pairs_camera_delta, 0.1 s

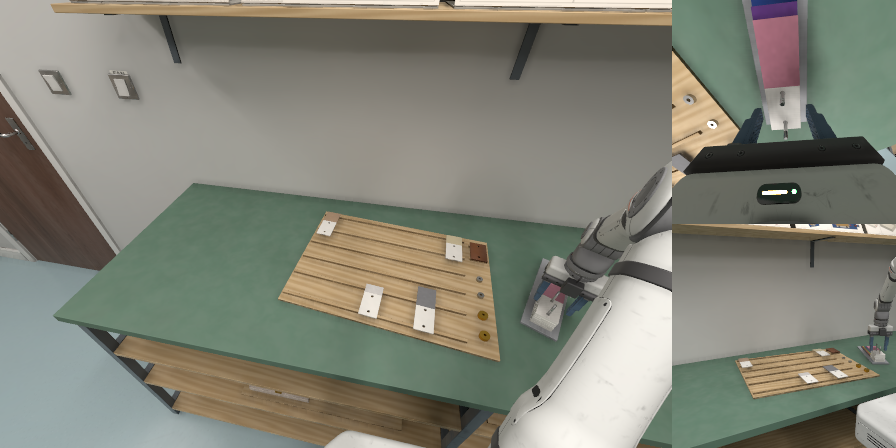R 551 198 731, 0 76 65, 78 41 -48, 62. Base. Camera 698, 0 -76 -65

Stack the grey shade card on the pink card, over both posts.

position x=-12 y=-29 z=-26 rotation rx=+0.0 ry=-0.8 rz=-0.6 grip=+3
